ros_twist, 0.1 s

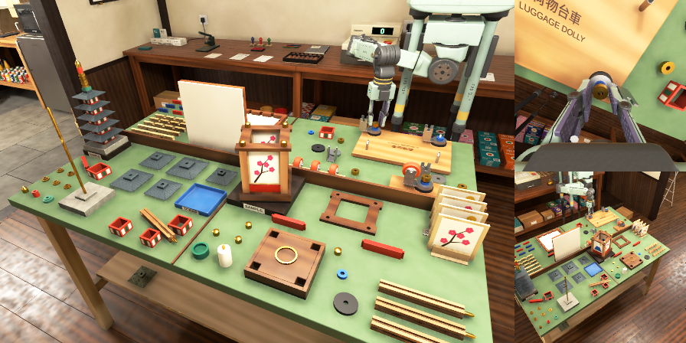R 566 -203 75, 0 0 -100, 43 -90 0, 30. Base. Camera 1796 -99 642, -74 -38 -56, -43 90 -5

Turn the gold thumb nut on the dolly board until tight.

twist: {linear: {x: 0.000, y: 0.000, z: 0.000}, angular: {x: -0.01, y: 0.00, z: 2.23}}
gripper: {position: 0.030}
cmd_vel: {linear: {x: 0.000, y: 0.000}, angular: {z: 0.00}}
